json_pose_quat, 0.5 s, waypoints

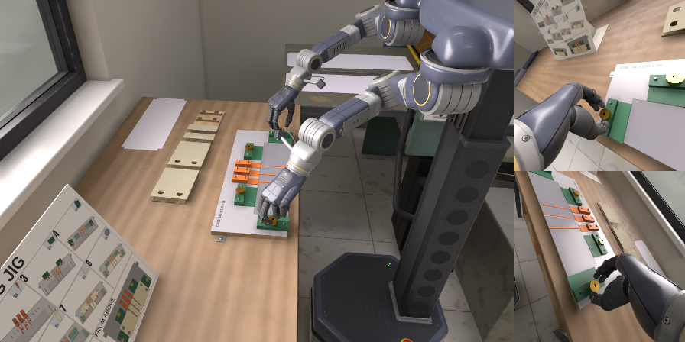R 417 -230 880, -1 0 -100, 79 61 -1, 27, tips 15 26 124, 24 68 126, 6 68 126, -10 40 62, -22 40 55. L 416 229 879, 0 -1 -100, -71 -70 1, 27, tips 15 -26 124, 24 -68 126, 7 -68 125, -10 -40 60, -22 -41 54. Base. Camera 397 978 1578, 7 -80 -60, -100 -9 1
{"right": {"position": [0.417, -0.230, 0.880], "rotation": [0.004, -0.441, -0.898, 0.002], "gripper": 0.027, "thumb": [0.015, 0.026, 0.124], "index": [0.024, 0.068, 0.126], "middle": [0.006, 0.068, 0.126], "ring": [-0.010, 0.040, 0.062], "little": [-0.022, 0.040, 0.055]}, "left": {"position": [0.416, 0.229, 0.879], "rotation": [0.006, 0.922, -0.387, 0.001], "gripper": 0.027, "thumb": [0.015, -0.026, 0.124], "index": [0.024, -0.068, 0.126], "middle": [0.007, -0.068, 0.125], "ring": [-0.010, -0.040, 0.060], "little": [-0.022, -0.041, 0.054]}, "base": [0.000, 0.000, 0.000]}

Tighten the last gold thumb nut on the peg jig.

{"right": {"position": [0.418, -0.230, 0.881], "rotation": [0.005, -0.146, -0.989, -0.001], "middle": [0.007, 0.068, 0.126], "ring": [-0.010, 0.040, 0.065], "little": [-0.021, 0.039, 0.060]}, "left": {"position": [0.418, 0.228, 0.879], "rotation": [0.005, 1.000, -0.021, 0.001], "thumb": [0.015, -0.025, 0.124], "index": [0.023, -0.068, 0.126], "ring": [-0.010, -0.040, 0.065], "little": [-0.021, -0.039, 0.059]}}
